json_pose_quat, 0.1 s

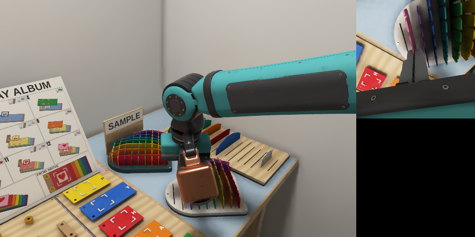R 420 407 64, 11 0 -99, 4 -100 0, 1. Base. Camera -108 450 482, 90 -4 -44, -3 -100 3
{"arm": {"position": [0.420, 0.407, 0.064], "rotation": [0.001, 0.998, 0.021, 0.053], "gripper": 0.001}, "base": [0.000, 0.000, 0.000]}

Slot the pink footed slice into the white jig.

{"arm": {"position": [0.420, 0.407, 0.058], "rotation": [0.000, 0.998, 0.021, 0.053], "gripper": 0.000}}
